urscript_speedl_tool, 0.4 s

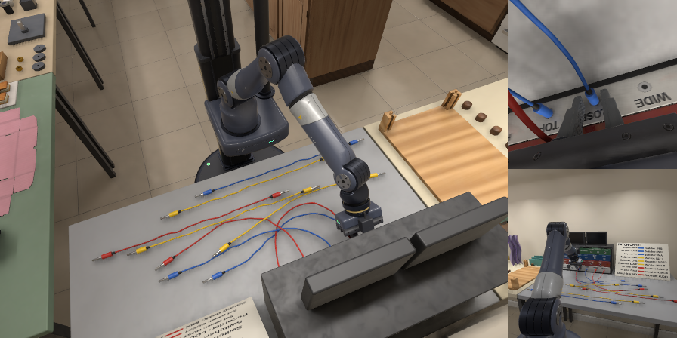R 248 841 316, 20 82 -54, 94 -1 34, 26. Base. Camera 886, -5 82 58, 100 6 0

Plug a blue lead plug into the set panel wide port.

speedl(in_tool([-0.023, 0.027, -0.180, -0.28, 0.00, -0.41]), a=5)
rq_move(194)
set_base([0.000, 0.000, 0.000])
